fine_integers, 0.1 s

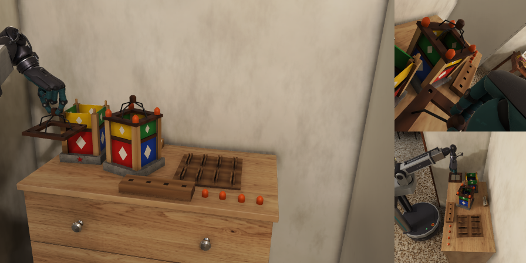R 585 -114 1171, 1 0 -100, -22 -98 -1, 16, tips 15 32 122, 23 63 123, 6 63 123, -8 28 66, -17 31 58. Base. Camera -540 -489 1492, 94 -6 -33, -5 -100 3
58477,-11381,117088,-31171,3459,-185,1566,1535,3195,12159,2328,6267,12275,626,6255,12297,-787,2836,6577,-1686,3075,5775,0,0,0

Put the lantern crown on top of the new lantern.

59638,-12526,121938,-31241,2899,-339,89,1546,3998,11886,2332,6016,12183,615,5643,12101,-799,2844,6389,-1603,3078,5769,1,-1,0
